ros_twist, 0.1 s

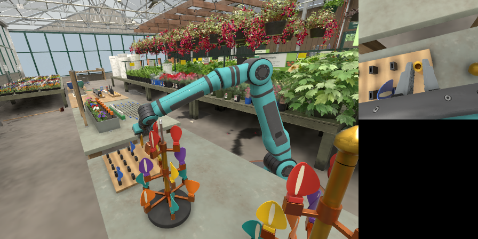R 517 -687 99, -22 -62 -75, -94 34 0, 17. Base. Camera 1072 18 509, -75 -56 -35, -58 81 -5

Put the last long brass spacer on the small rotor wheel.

twist: {linear: {x: 0.056, y: 0.148, z: 0.172}, angular: {x: 0.02, y: 0.01, z: 0.26}}
gripper: {position: 0.000}
cmd_vel: {linear: {x: 0.000, y: 0.000}, angular: {z: 0.00}}
